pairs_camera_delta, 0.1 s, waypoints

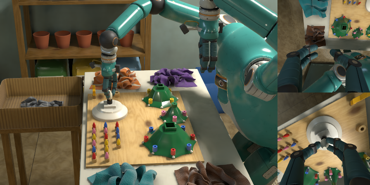R -121 3 1809, -2 88 47, 28 -44 85, 13, tips 0 -16 145, 12 14 146, -12 15 146. L 199 -85 1329, -1 88 47, -9 -47 88, 31, tips 0 25 145, 12 -24 147, -12 -23 146. Base. Camera 1714, 1 -88 -47

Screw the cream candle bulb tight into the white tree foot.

R: position x=+2 y=+0 z=+1 rotation rx=+0.4 ry=-8.2 rz=-4.9 grip=+8 thumb thumb_x=+0 thumb_y=-5 thumb_z=+0 index index_x=+0 index_y=+5 index_z=+0 middle middle_x=+0 middle_y=+5 middle_z=+0 | L: position x=+0 y=+0 z=+0 rotation rx=-0.1 ry=+0.1 rz=-0.1 grip=+1 thumb thumb_x=+0 thumb_y=+0 thumb_z=+0 index index_x=+0 index_y=+0 index_z=+0 middle middle_x=+0 middle_y=+0 middle_z=+0 | base forward=+1 left=+0 turn_left=+0.0
